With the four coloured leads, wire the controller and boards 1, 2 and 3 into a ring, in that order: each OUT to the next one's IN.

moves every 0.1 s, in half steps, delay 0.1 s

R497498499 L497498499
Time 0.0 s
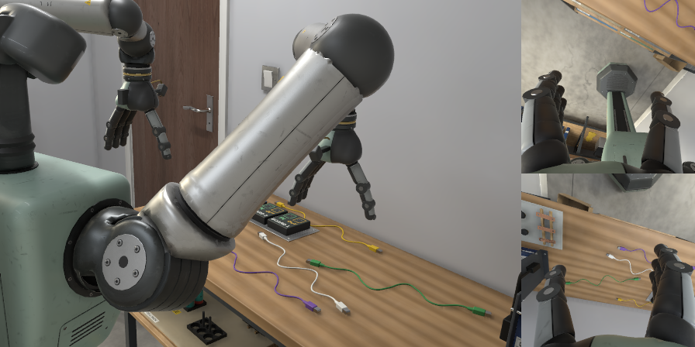C517 R536584484500600501414500552126t500425645i523574647m500574647r477574647e524511408 L435573531500600499586500449126t500576645i523426647m500426647r477426647e362500502

Li500498499r500498499
Li500490495r500490495
Li500486493r500486493
Li500480489r500480489
Li500484491r500484491
Li500487491r500487491
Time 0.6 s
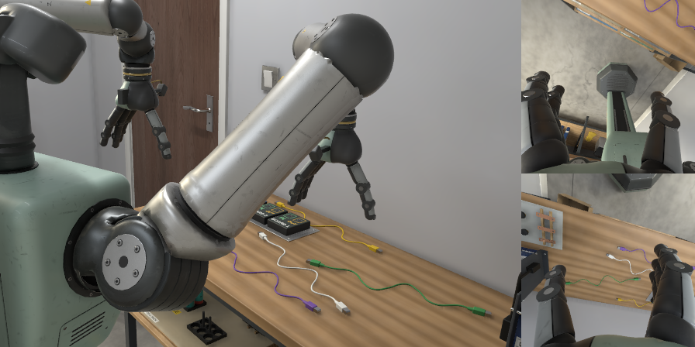C517 R536584484500600501414500552126t500425645i523574647m500574647r477574647e524511409 L435573531500600499586500449126t500576645i523410638m500426647r477410638e362500502

Li500491492r500491492
hold
hold
B503499499
Li500499500r500499500 B512497496
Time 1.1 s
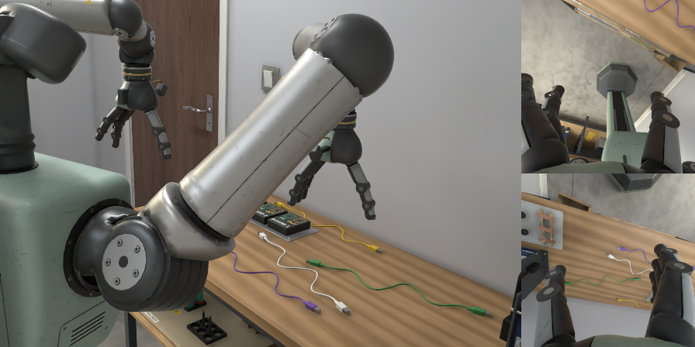C517 R536584484500600501414500552126t500425645i523574647m500574647r477574647e524511409 L435573531500600499586500449126t500576645i523398629m500426647r477398629e362500502

B523494491
B534491487
B543489484
B549487483
B552486481
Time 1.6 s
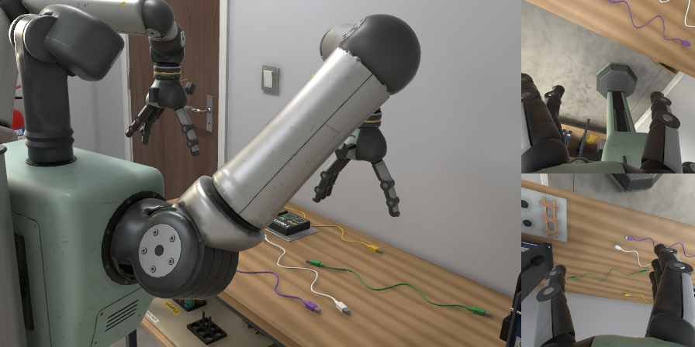C517 R551584490500600501417500555126t500425645i523574647m500574647r477574647e534511415 L453573542500600499583500445126t500576645i523397629m500426647r477397629e376501514

B552486481
B549487481
B545488483
B537490486
B527493490
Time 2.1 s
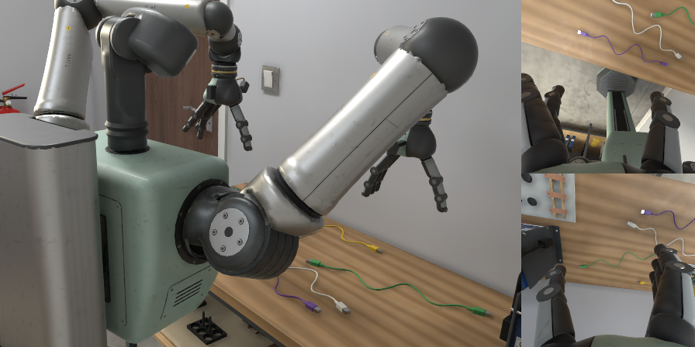C517 R577584499500600501421500561126t500425645i523574647m500574647r477574647e555511424 L482573557500600499580500439126t500576645i523398629m500426647r477398629e403500535

B516496494
B506498498
hold
hold
hold
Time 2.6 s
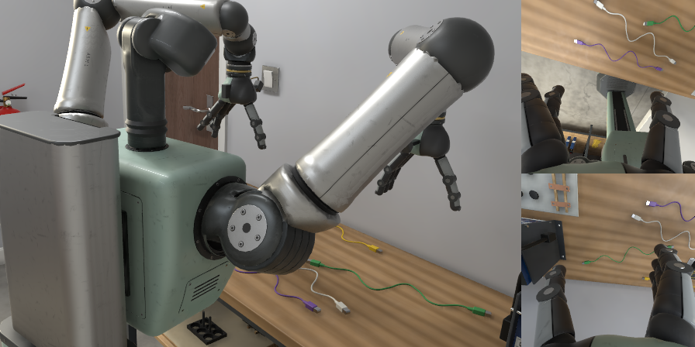C517 R582584500500600501422500562126t500425645i523574647m500574647r477574647e561511427 L488573559500600499579500438126t500576645i523398629m500426647r477398629e411500541

hold
hold
hold
hold
L500502496499494498500t500499500m500501500
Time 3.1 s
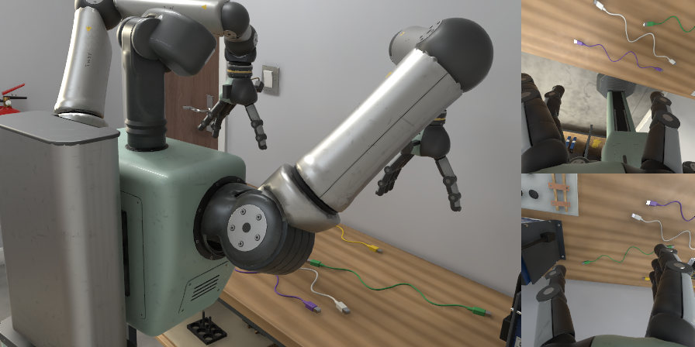C517 R582584501500600501422500562126t500425645i523574647m500574647r477574647e561511427 L488573560500600499579500438126t500576645i523398629m500426647r477398629e412500541

L506506493497484499500t500496500m500504500
L513514489497468497500t500493500m500508500
L520518484494452496500t500490500m500510500
L523522481490436495500t500489500m500511500
R497498499 L526524478488424496500t500491500m500510500e508530540
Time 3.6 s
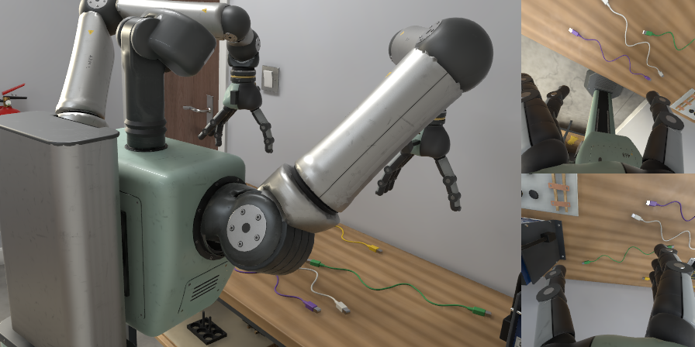C517 R582584500500600501422500562126t500425645i523574647m500574647r477574647e561511427 L492577557503600496593496464114t500567645i523398629m500435647r477398629e413503545

L528526477488418496500t500492500m500511500e505524530
L528526477486416497500t500494500m500511500e505526530
L528528477483416500500t500494500m500511500e508534540
L530528476481418501500t500494499m500511500e512540543
L530530476481418501500t500493499m500511500
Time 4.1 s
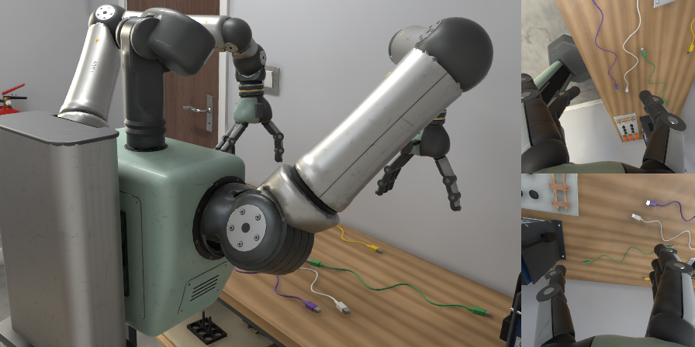C517 R582584500500600501422500562126t500425645i523574647m500574647r477574647e561511427 L500584551510599487592496540088t500557646i523398629m500451647r477398629e414511555

L529530474480416503500t500492499m500511500
L528528477478420504500t500491500m500512500
L530528476477420506500t500491500m500512500
L530530476475422507500t500491500m500512500
L530530476475424507500t500491500m500511500e516540526
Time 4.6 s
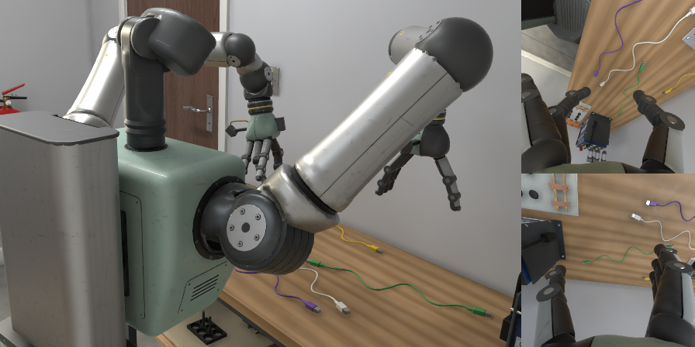C517 R582584500500600501422500562126t500425645i523574647m500574647r477574647e561511427 L509593544518596479538513591061t500546645i523398629m500468647r477398629e418523565

L529530474474424510500t500491500m500506500
L529530474472424510500t500490500m500505500
L531534474471422513500t500489500
L531536476469420514500t500488500
L531536476468422516500t500496499m500506498
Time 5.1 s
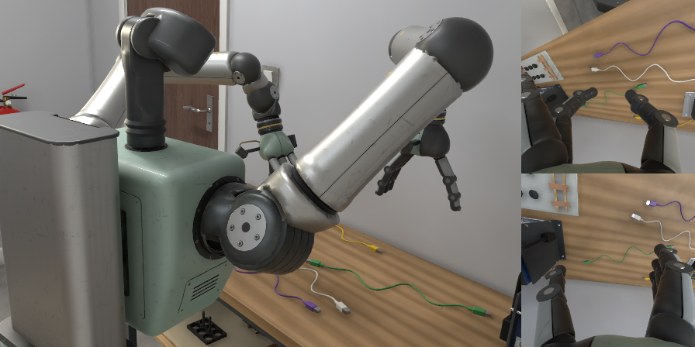C517 R582584500500600501422500562126t500425645i523574647m500574647r477574647e561511427 L518602538526592471467537587039t500534645i523398629m500477647r477398629e423535572

L531534474466424517500t500485496i500502502m500523491r500502502
L533534473464426518500t500498500i500500499m500499500r500500499
L533538473462426518500t500498500m500496501
L531538474463428520500t500500501m500487504
L533540473462430523500i500496496r500496496
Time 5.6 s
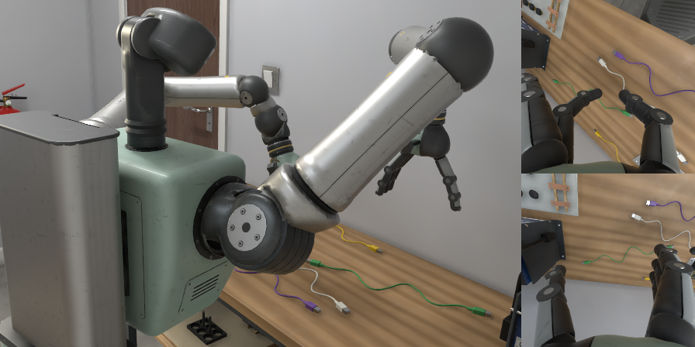C517 R582584500500600501422500562126t500425645i523574647m500574647r477574647e561511427 L528613531534586463415545528026t500526644i523401632m500482645r477401632e429550577

L533540475462430523500i500496496r500496496
L533544473460430523500i500496496r500496496
L535548472460434523500e520562503
L535550472460438523500e521558499
L533554473467450521500e526558495
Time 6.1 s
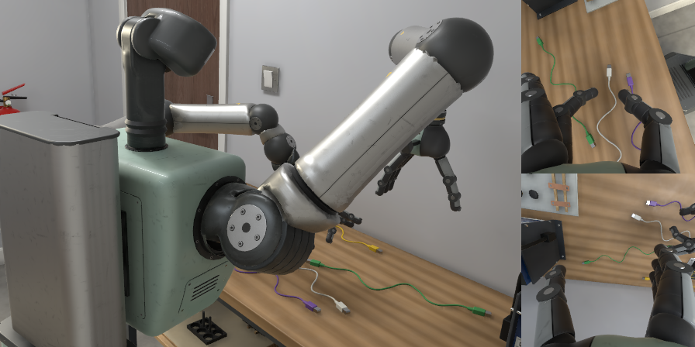C517 R582584500500600501422500562126t500425645i523574647m500574647r477574647e561511427 L538625523541580456412521457029t500524644i523401633m500477646r477401633e436567579

L531558474474462516500i500496496r500496496
L527554480484476508500
L518548485493488505500
L509530490i500496496r500496496
L502516495
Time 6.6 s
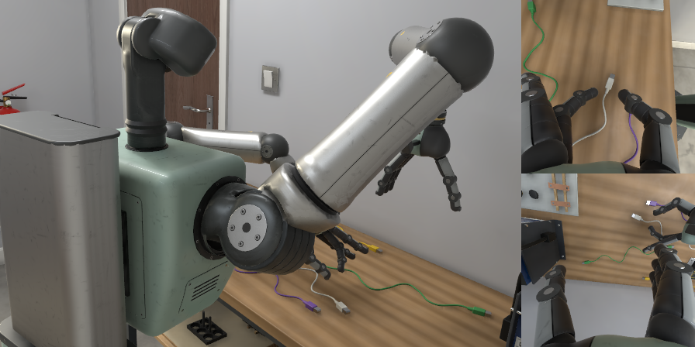C517 R582584500500600501422500562126t500425645i523574647m500574647r477574647e561511427 L545640517543577453425501434029t500524644i523402633m500477646r477402633e442581577

hold
L498502501
Li500496496r500496496
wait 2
Li500493494
L496496500r500496496
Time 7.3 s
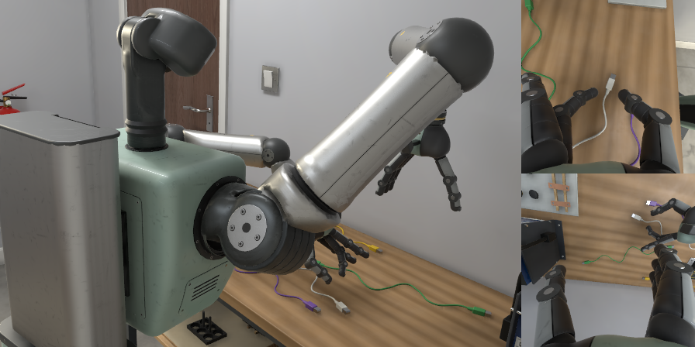C517 R582584500500600501422500562126t500425645i523574647m500574647r477574647e561511427 L546641517543577453425502434029t500524644i523402633m500477646r477402633e443582576

L495496498i500496496
hold
hold
Li500497497r500496496
Li500496496
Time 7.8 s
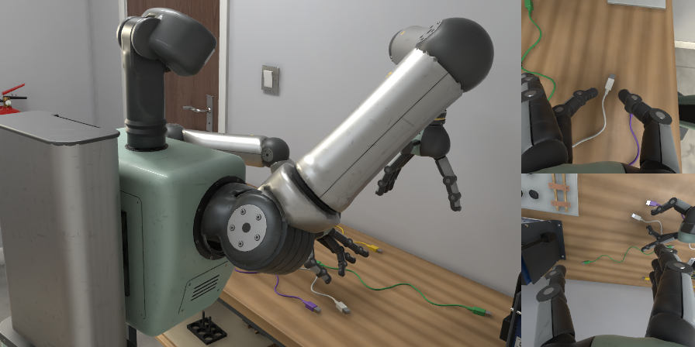C517 R582584500500600501422500562126t500425645i523574647m500574647r477574647e561511427 L545641517543577453425502434029t500524644i523401633m500477646r477403634e443582576

L499502496i500496496
L503512490i500496496
L509524484i500496496
L514534480i500496496r500496497
L512538481
L507536489e508518493
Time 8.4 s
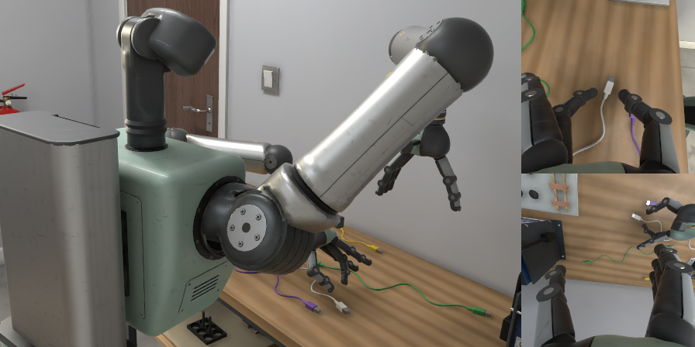C517 R582584500500600501422500562126t500425645i523574647m500574647r477574647e561511427 L548646514543577453425502434029t500524644i523401633m500477646r477403634e446585575

L500532496r500496496e505512496
L497526499i500496496
L496520500r500496497
L498512501
L498504501
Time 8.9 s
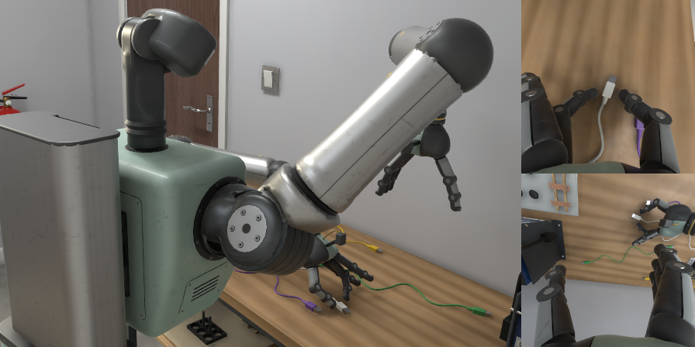C517 R582584500500600501422500562126t500425645i523574647m500574647r477574647e561511427 L548655513543577453425502434029t500524644i523402633m500477646r477401632e447589573

Li500496496r500499499
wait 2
L498496501
L500494500m500501500
L500498500t500496500m500505500
L498504501
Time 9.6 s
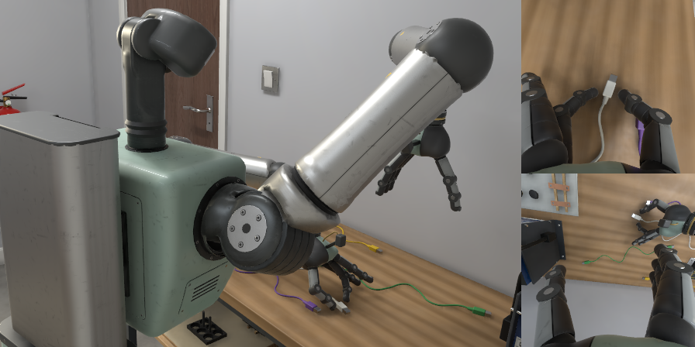C517 R582584500500600501422500562126t500425645i523574647m500574647r477574647e561511427 L549655513543577453425502434029t500524644i523402633m500477646r477398629e447590573

L498506501
Lt500496500m500505500
Lm500505500
Lt500496500
Lm500505500
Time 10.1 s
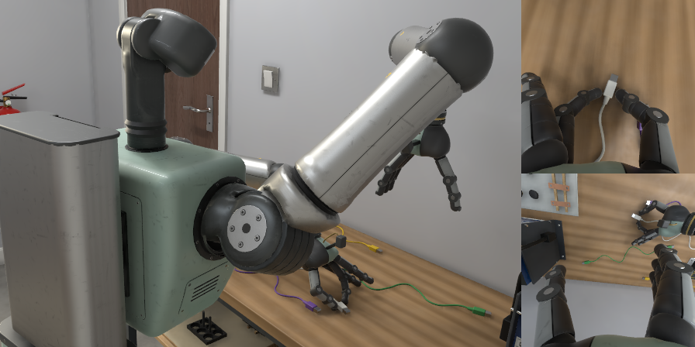C517 R582584500500600501422500562126t500425645i523574647m500574647r477574647e561511427 L549656513543577453425502434018t500520644i523402633m500484646r477398629e447590573

Lt500496500m500505500
Lm500505500
Lt500487495i500497497m500520490r500502502
Lt500474486i500499500m500538474r500506505
L497498499t500469481i500503502m500543466
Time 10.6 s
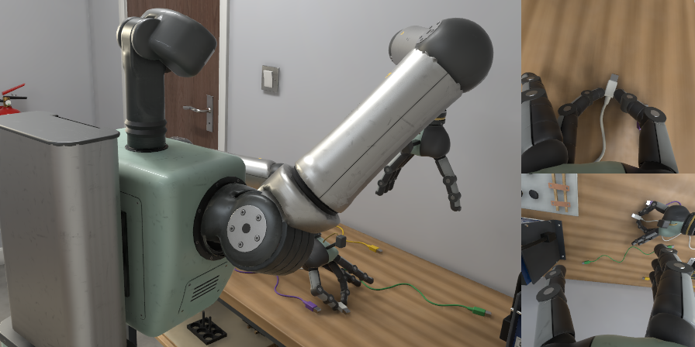C517 R582584500500600501422500562126t500425645i523574647m500574647r477574647e561511427 L549656513543577453425502434011t500517645i523402633m500488647r477398630e447590573

L497492499t500474486i500506504m500536476r500506505
L497484499t500479490i500506505m500530483r500506505
L496474501t500484493i500507504m500524487r500506505
L494462507i500507504m500525487r500507505
L488448519505502496500i500507504
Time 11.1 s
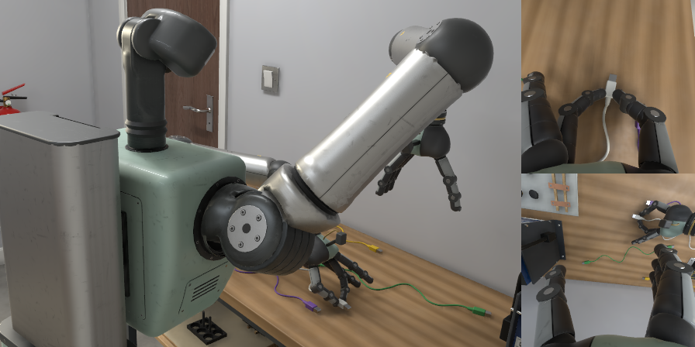C517 R582584500500600501422500562126t500425645i523574647m500574647r477574647e561511427 L549653513543577453425502434008t500516644i523408638m500489646r477406637e447589574

L478438534510506492500t500483493i500507504
L466438557517510487500i500507504r500503502e456446525
L458442575526514484500e441446526
L452450590534518481500i500504502e431452526
L448462596535520480500t500481491i500503501m500527485e422460520
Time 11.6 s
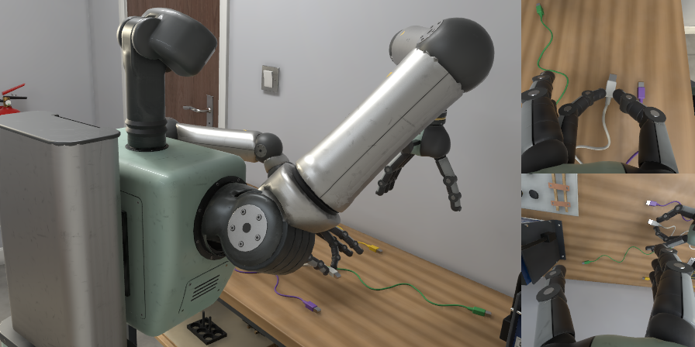C517 R582584500500600501422500562126t500425645i523574647m500574647r477574647e561511427 L542638526548579460422517440009t500516644i523419644m500490646r477412641e437577579

L449470598536520482500t500483492m500525487
L452476595535520485500i500502501
L451480597537520484500
L446482603539520485500
L444484608542522487500e425478498
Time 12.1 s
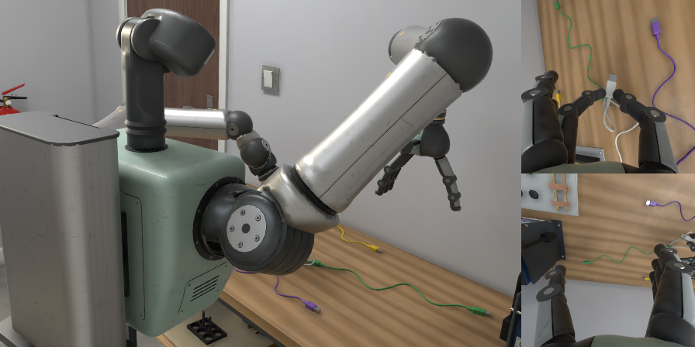C517 R582584500500600501422500562126t500425645i523574647m500574647r477574647e561511427 L529630553555580478418547467009t500516644i523422645m500489646r477413641e415570583

L445484610543522488500
L447486611543520490500
L448490613544520492500r500499499
L449492609543520495500
L450492606541520495500t500481491m500527485r500500499e453494489
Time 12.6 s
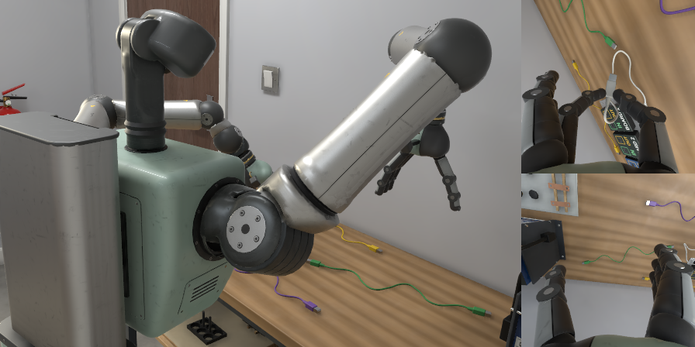C517 R582584500500600501422500562126t500425645i523574647m500574647r477574647e561511427 L515627584561579498421561506009t500516644i523422645m500489646r477413641e395567581

L450494608542518497500t500483492m500525487r500503501
L450494612544518499500t500479490m500530483r500504502
L450498612543518501500t500481491m500527485r500507503
L452500612541516502500t500477489m500532481r500506503
L454502607539516503500i500501500r500506503
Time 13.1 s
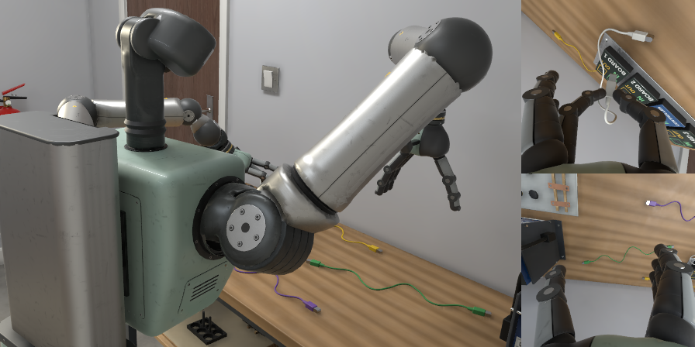C517 R582584501500600501422500562126t500425645i523574647m500574647r477574647e561511427 L501626616564575517427553543008t500516644i523423645m500490646r477417643e383567579

L458502601537514503500t500481492m500527486r500504502e490504497
L458504605538512505500t500479490m500530483e500500500
L461506608538512505500t500476487i500499500m500535478e505506502
L464512609536512506500t500472485m500539473e517506506
L466516609532510505500t500476487m500535478e529508510
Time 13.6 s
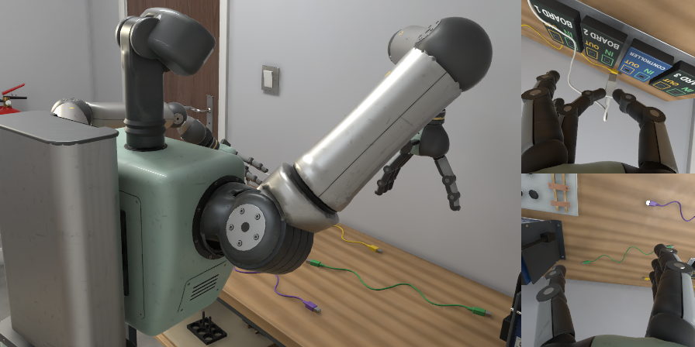C517 R582584501500600501422500562126t500425645i523574647m500574647r477574647e561511427 L489628646565568533433531568008t500516644i523423646m500489646r477423645e380569578

L472518602523508504500t500480491i500501500m500530483r500501500
L482524590516504503500t500476488m500535478
L492524569510500503500t500473485m500539473r500499500
L498520548t500476488m500535478r500499500
L502514527t500477488r500501500
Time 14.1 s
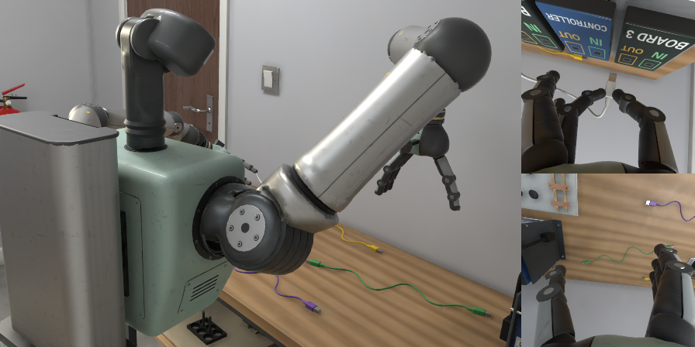C517 R582584501500600501422500562126t500425645i523574647m500574647r477574647e561511427 L483634673565564541437515577008t500515644i523424646m500489646r477424645e391572581

L502510512t500482492i500501501m500527486r500503501
L501502504t500484493m500525487r500501500
Li500499500r500499500
hold
hold
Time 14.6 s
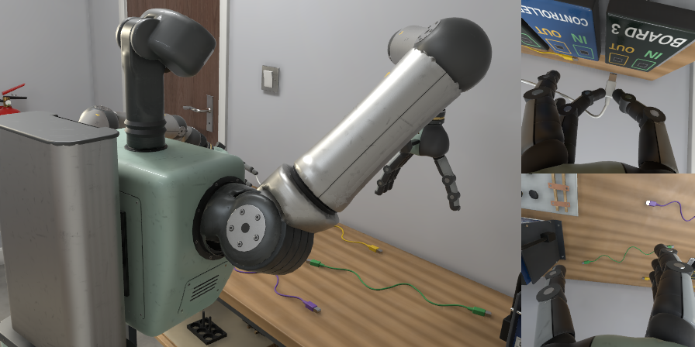C517 R582584501500600501422500562126t500425645i523574647m500574647r477574647e561511427 L483637677565564542437514576009t500516644i523424646m500489646r477424646e396574582

hold
hold
L500496496m500526486r500499499
hold
L501496497
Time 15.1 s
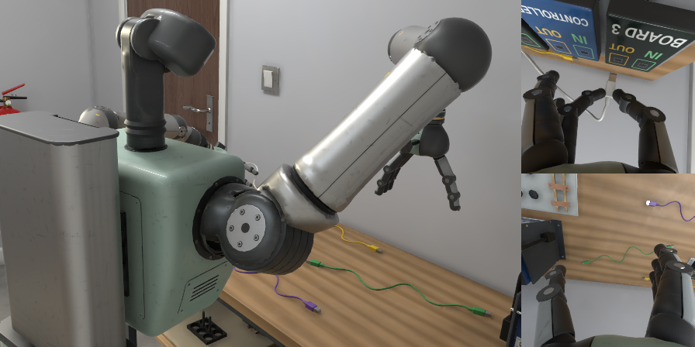C517 R582584501500600501422500562126t500425645i523574647m500574647r477574647e561511427 L483637677565564542437514576009t500516644i523423646m500489646r477423646e396574582

hold
hold
L497506499500502500500
L496516500
L496520501
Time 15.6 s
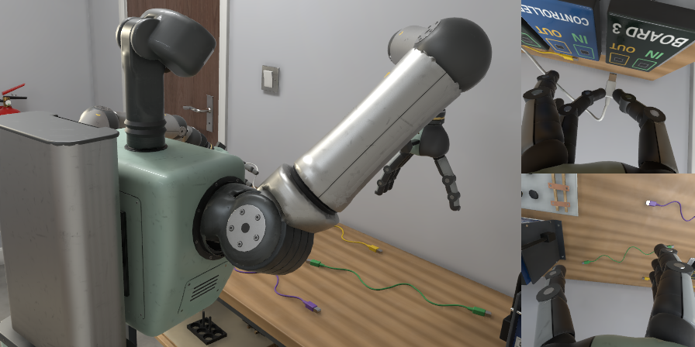C517 R582584501500600501422500562126t500425645i523574647m500574647r477574647e561511427 L483637677565564541437514577009t500516644i523423646m500489646r477422645e396574582

L498518501499500498500
L498514501
L497510499
L499508498
L501508497
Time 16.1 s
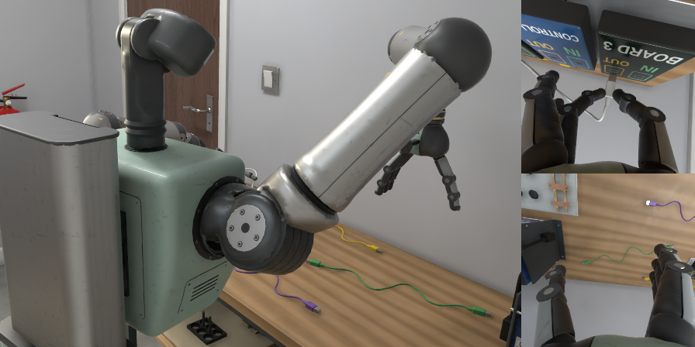C517 R582584501500600501422500562126t500425645i523574647m500574647r477574647e561511427 L483642678566564541438515577009t500516644i523423646m500489646r477422645e397577582

L501508497
L499506496
hold
L499502498t500480490m500531481
Lt500476488i500499499m500536477
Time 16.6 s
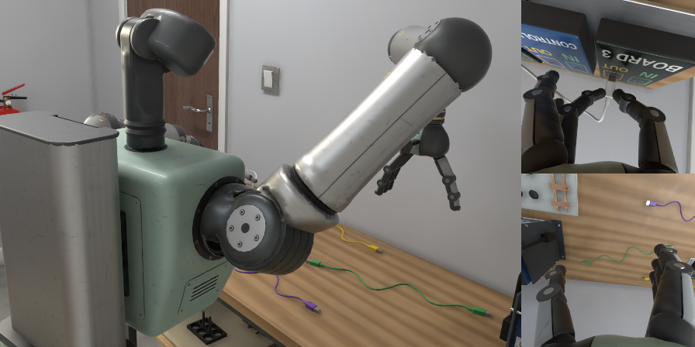C517 R582584500500600501422500562126t500425645i523574647m500574647r477574647e561511427 L483644678566563541438515577009t500516644i523423646m500489646r477422645e398578582

Lt500473485m500540472
Lt500468480m500545464
L499494496t500465478m500548459
L499488496
L499488496t500468480i500501500m500547462
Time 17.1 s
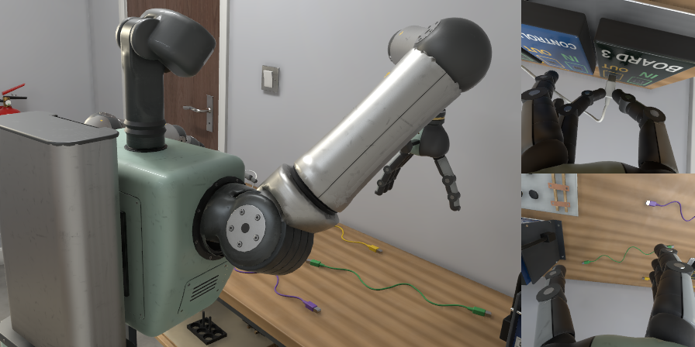C517 R582584501500600501422500562126t500425645i523574647m500574647r477574647e561511427 L483644678566564541438515577007t500515643i523422645m500489646r477422645e398578582

L498490494t500473485i500504502m500541470r500503502
L498498494t500478489i500507503m500535478r500506503
L499506496t500484493i500505502m500528485
L499510496i500501500m500526486r500502500
L501506497i500497499r500498499
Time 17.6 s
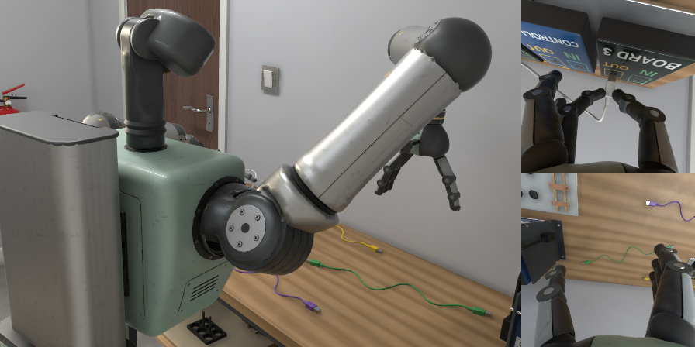C517 R582584501500600501422500562126t500425645i523574647m500574647r477574647e561511427 L482644677565564541437515577008t500515644i523427647m500489646r477427647e397578582

hold
L499502496t500480491i500496499m500531482r500496499
Lt500476488m500536477r500497499
Lt500473485m500540472
Lt500470482m500544467
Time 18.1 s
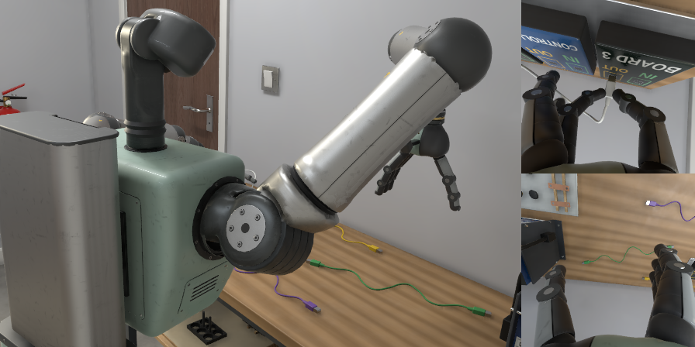C517 R582584501500600501422500562126t500425645i523574647m500574647r477574647e561511427 L482644677566563541438515577008t500515644i523423646m500489646r477423646e397578582

Lt500467479m500547461
Lt500466478m500548459
hold
hold
hold
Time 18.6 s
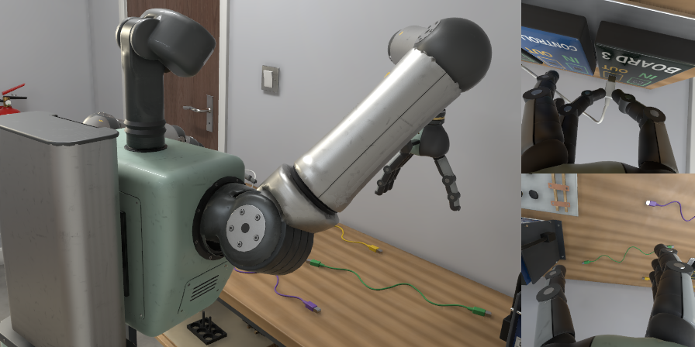C517 R582584501500600501422500562126t500425645i523574647m500574647r477574647e561511427 L482644677566563541438515577007t500514643i523423646m500489646r477423645e397578582

hold
hold
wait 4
L501508497
L502514499
L500520500
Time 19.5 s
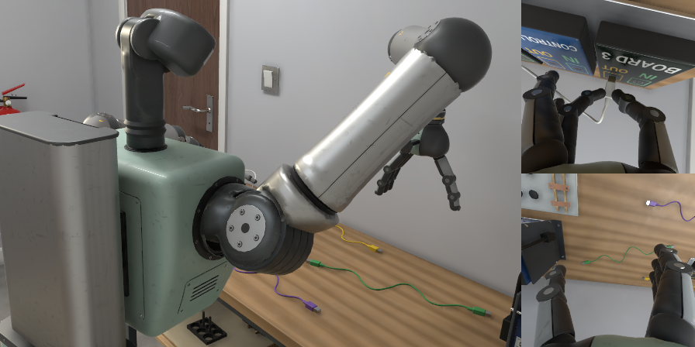C517 R582584501500600501422500562126t500425645i523574647m500574647r477574647e561511427 L482645678566563541438515577007t500514643i523423646m500489646r477423645e397578582

L502524499
L502524499496498506500
L503520501492498507500
L500520500494502500500
L497522499499508492500
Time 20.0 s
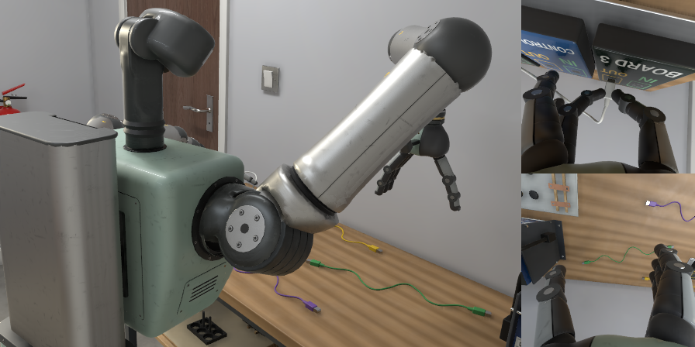C517 R582584500500600501422500562126t500425645i523574647m500574647r477574647e561511428 L483646678565565540437515576007t500514643i523423646m500489645r477423645e400579583

L497524497505506492500
L500524494508498499500
L502524493504492505500
L503522497497490510500
L501520497492496507500
